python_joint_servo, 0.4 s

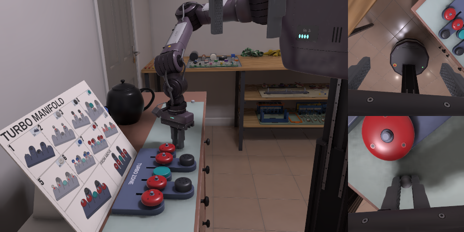R joints 72 76 -103 113 -63 -15 108, 354 -344 20, 0 0 -100, 27 -96 0, 17. L joints 147 9 -130 82 -75 59 150, 505 86 436, 0 0 -100, 0 -100 0, 110. Torso joints 873. Camera 861 425 475, -51 -79 -35, -83 56 -5
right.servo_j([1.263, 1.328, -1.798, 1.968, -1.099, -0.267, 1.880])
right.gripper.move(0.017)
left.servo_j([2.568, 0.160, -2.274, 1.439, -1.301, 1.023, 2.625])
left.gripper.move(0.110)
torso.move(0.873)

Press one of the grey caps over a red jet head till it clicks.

right.servo_j([1.415, 1.307, -1.764, 2.036, -1.278, -0.191, 2.005])
right.gripper.move(0.000)
left.servo_j([2.564, 0.162, -2.275, 1.439, -1.299, 1.020, 2.625])
torso.move(0.874)
